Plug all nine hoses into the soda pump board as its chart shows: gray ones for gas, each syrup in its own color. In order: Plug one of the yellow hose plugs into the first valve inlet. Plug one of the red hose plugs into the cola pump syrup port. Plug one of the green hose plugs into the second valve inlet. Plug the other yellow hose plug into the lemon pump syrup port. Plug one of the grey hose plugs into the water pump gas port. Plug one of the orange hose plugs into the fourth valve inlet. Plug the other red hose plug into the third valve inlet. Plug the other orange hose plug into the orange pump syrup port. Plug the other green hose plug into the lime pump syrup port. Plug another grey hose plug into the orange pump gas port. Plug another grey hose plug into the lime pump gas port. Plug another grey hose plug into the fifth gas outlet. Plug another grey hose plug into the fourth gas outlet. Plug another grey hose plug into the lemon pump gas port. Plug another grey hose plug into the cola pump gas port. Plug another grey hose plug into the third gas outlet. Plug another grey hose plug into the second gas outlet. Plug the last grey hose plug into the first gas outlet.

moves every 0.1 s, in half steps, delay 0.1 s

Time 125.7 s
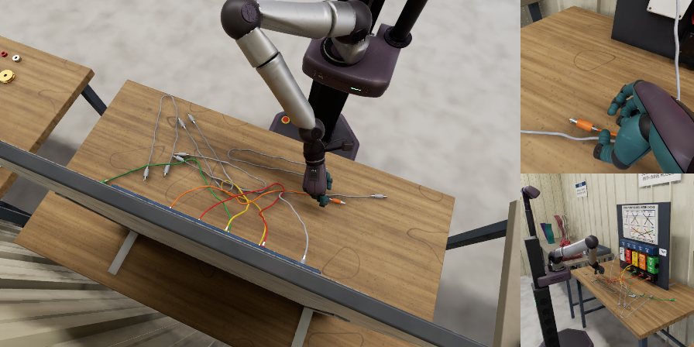C568 R555738324545588488472501404012t517527606i517567608m507543574r490541566l478539559e488635402

R499498503
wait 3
R514512496498508501500
R528526487498516501500
R539538483498522501500
R538542481498522501500e500582451
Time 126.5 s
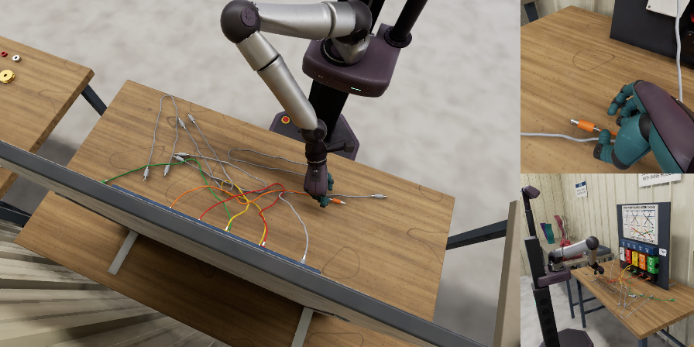C568 R557740323544588485469500405012t517527606i517567608m507543574r490541566l478539559e487639399

R529542489498516501500e500572462
R516538495500510500500e498556478
R504524495
R499514491
R495506489
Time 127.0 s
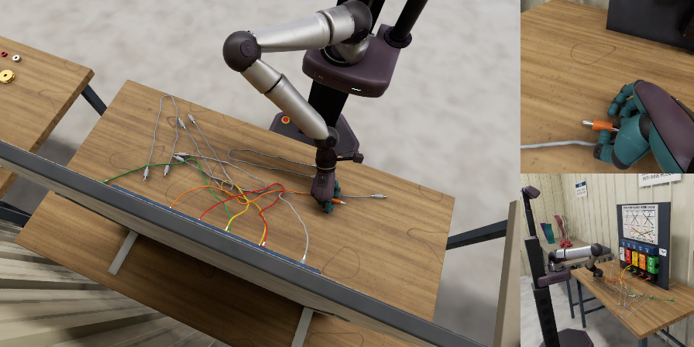C568 R562748320542588480458500409012t517527606i517567608m507543574r490541566l478539559e488652392

R495504489
R497502492t500500501
hold
hold
hold
